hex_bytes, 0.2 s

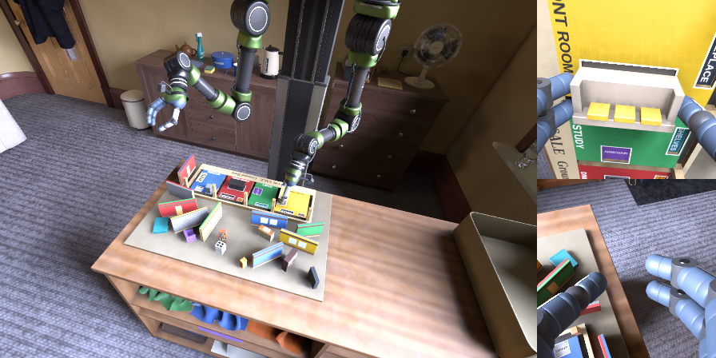R -362 492 790, -51 64 -57, -83 -20 52, 30, tips 0 -24 146, 12 23 147, -12 23 147. L 132 763 746, -17 98 7, -25 3 -97, 75, tips 0 46 145, 12 -46 147, -12 -46 147. Base. Camera 825, 6 68 73, 100 -8 0

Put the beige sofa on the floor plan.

800800800800800800C2B8008008008008008008008008008138088367F17DB7E7857800800800800800800800800800800800800
